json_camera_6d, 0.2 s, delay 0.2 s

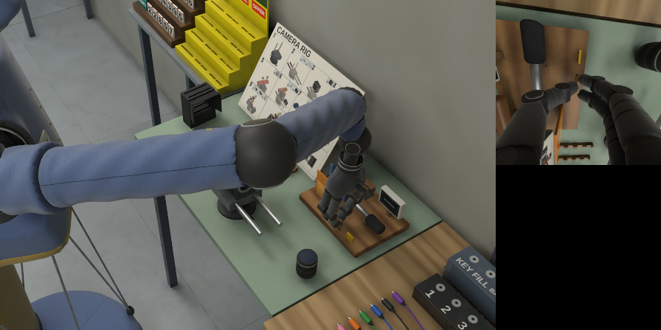R 238 135 1685, -5 74 67, -83 34 -44, 0, tips 0 -11 176, 15 9 178, -15 9 178. Base. Camera 1342, -1 -71 -70
{"arm": {"position": [0.238, 0.135, 1.685], "rotation": [0.560, 0.578, -0.594, -0.827, 0.344, -0.444], "gripper": 0.000, "thumb": [0.000, -0.011, 0.176], "index": [0.015, 0.009, 0.178], "middle": [-0.015, 0.009, 0.178]}, "base": [0.000, 0.000, 0.000]}

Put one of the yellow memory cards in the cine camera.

{"arm": {"position": [0.184, 0.081, 1.652], "rotation": [0.837, 0.378, -0.397, -0.547, 0.547, -0.633], "gripper": 0.000, "thumb": [0.000, 0.000, 0.171], "index": [0.015, 0.000, 0.175], "middle": [-0.015, 0.002, 0.175]}, "base": [0.000, 0.000, 0.000]}
